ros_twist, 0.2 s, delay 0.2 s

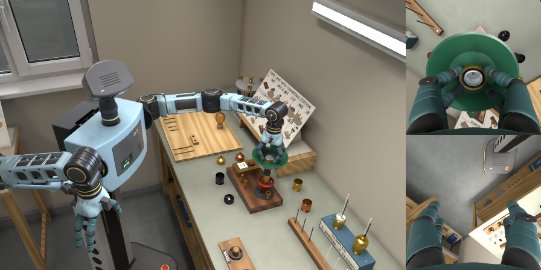R 271 -389 423, 0 0 -100, 0 100 0, 112, tips 19 -66 131, 19 66 131, -19 66 131, -19 -66 131. L 607 282 253, 0 0 -100, -100 2 0, 34, tips 19 25 131, 19 -25 131, -19 -25 131, -19 24 131. Base. Camera 754 -841 1175, -30 75 -59, 93 37 0

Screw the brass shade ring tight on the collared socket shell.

right_twist: {linear: {x: 0.000, y: 0.000, z: 0.000}, angular: {x: 0.00, y: 0.00, z: 0.00}}
right_gripper: {position: 0.112}
right_thumb: {thumb_x: 0.000, thumb_y: 0.000, thumb_z: 0.000}
right_index: {index_x: 0.000, index_y: 0.000, index_z: 0.000}
right_middle: {middle_x: 0.000, middle_y: 0.000, middle_z: 0.000}
right_ring: {ring_x: 0.000, ring_y: 0.000, ring_z: 0.000}
left_twist: {linear: {x: 0.001, y: 0.001, z: -0.002}, angular: {x: 0.00, y: 0.00, z: 1.38}}
left_gripper: {position: 0.040}
left_thumb: {thumb_x: 0.000, thumb_y: 0.000, thumb_z: 0.000}
left_index: {index_x: 0.000, index_y: -0.005, index_z: 0.000}
left_middle: {middle_x: 0.000, middle_y: -0.005, middle_z: 0.000}
left_ring: {ring_x: 0.000, ring_y: 0.000, ring_z: 0.000}
cmd_vel: {linear: {x: 0.000, y: 0.000}, angular: {z: 0.00}}
